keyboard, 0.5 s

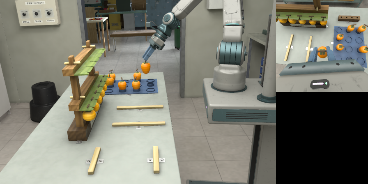R 22 349 1402, -61 79 -8, -14 0 99, 30. Base. Camera 581, -2 36 93, 100 5 0

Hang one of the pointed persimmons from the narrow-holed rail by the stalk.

> a31 r44 s105 q4 l1 x1
